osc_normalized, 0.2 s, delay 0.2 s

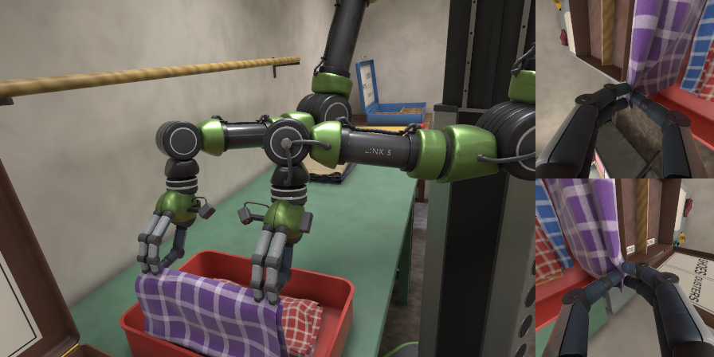R 654 -166 198, 63 42 -66, 55 36 75, 0, tips 0 -11 143, 12 4 145, -12 4 146. L 531 21 200, 63 42 -65, -55 -36 -76, 0, tips 0 16 144, 12 -1 146, -12 0 145. Base. Camera 711 384 521, -46 -83 -33, -85 51 -10

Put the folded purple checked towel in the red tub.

[-0.056, -0.039, -0.057, -0.019, 0.031, 0.000, 1.00, 0.000, 0.000, 0.000, 0.000, 0.000, 0.000, 0.000, 0.000, 0.000, -0.058, -0.037, -0.057, -0.017, 0.039, 0.001, 1.00, 0.000, 0.000, 0.000, 0.000, 0.000, 0.000, 0.000, 0.000, 0.000, 0.000, 0.000, 0.000]
